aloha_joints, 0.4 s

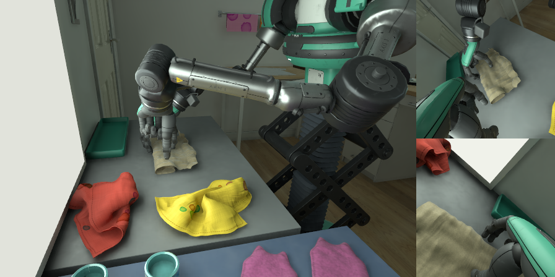R joints 33 14 -46 93 2 -75 46, 531 -30 747, 1 -1 -100, 100 3 1, 58, tips 15 10 124, 24 84 125, 6 83 125, -10 40 66, -22 39 60. L joints 52 38 -40 79 87 -83 -66, 529 175 836, -1 0 -100, -1 100 0, 25, tips 15 -19 124, 15 -74 125, 6 -43 74, -10 -40 66, -21 -39 59. Torso joints 239. Base. Camera 562 718 1089, -22 -89 -39, -97 23 2
[0.910, 0.662, -0.699, 1.387, 1.510, -1.457, -1.148, 0.26, 0.015, -0.019, 0.124, 0.015, -0.074, 0.125, 0.006, -0.043, 0.074, -0.010, -0.040, 0.066, -0.021, -0.039, 0.059, 0.577, 0.252, -0.806, 1.632, 0.027, -1.303, 0.798, 0.60, 0.015, 0.010, 0.124, 0.024, 0.084, 0.125, 0.006, 0.083, 0.125, -0.010, 0.040, 0.066, -0.022, 0.039, 0.060, 0.239, 0.000, 0.000, 0.000]

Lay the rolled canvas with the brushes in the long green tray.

[0.910, 0.662, -0.699, 1.387, 1.510, -1.457, -1.148, 0.26, 0.015, -0.019, 0.124, 0.015, -0.074, 0.125, 0.006, -0.043, 0.074, -0.010, -0.040, 0.066, -0.021, -0.039, 0.059, 0.572, 0.251, -0.807, 1.620, 0.021, -1.288, 0.801, 0.61, 0.015, 0.010, 0.124, 0.024, 0.083, 0.126, 0.006, 0.083, 0.125, -0.010, 0.040, 0.065, -0.021, 0.039, 0.059, 0.239, 0.000, 0.000, 0.000]
